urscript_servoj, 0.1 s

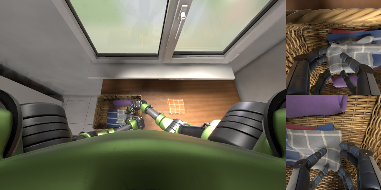R joints -44 1 61 56 -47 94, 296 110 57, -7 12 -99, 12 -98 -13, 32, tips 0 -25 145, 12 24 146, -12 24 146. L joints -63 -16 79 -28 -98 -27, 218 108 56, 13 6 -99, 14 99 8, 33, tips 0 26 146, 12 -24 147, -12 -24 146. Torso joints 841. Base. Head 0 69. Camera 88 1 1071, 36 0 -93, 0 -100 0
servoj([-0.7747, 0.0257, 1.0674, 0.9831, -0.8224, 1.6337]) # right
rq_move(190) # right
set_thumb([0.000, -0.025, 0.145]) # right
set_index([0.012, 0.024, 0.146]) # right
set_middle([-0.012, 0.024, 0.146]) # right
servoj([-1.1055, -0.2804, 1.3759, -0.4965, -1.7120, -0.4750]) # left
rq_move(189) # left
set_thumb([0.000, 0.026, 0.146]) # left
set_index([0.012, -0.024, 0.147]) # left
set_middle([-0.012, -0.024, 0.146]) # left
set_torso([0.841])
set_base([0.000, 0.000, 0.0000])
set_head([-0.0007, 1.1997])

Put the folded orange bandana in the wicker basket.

servoj([-0.7947, 0.0202, 1.1279, 0.8958, -0.8464, 1.7440]) # right
set_thumb([0.000, -0.026, 0.145]) # right
servoj([-1.0955, -0.3181, 1.4525, -0.4963, -1.7264, -0.4978]) # left
set_middle([-0.012, -0.025, 0.146]) # left
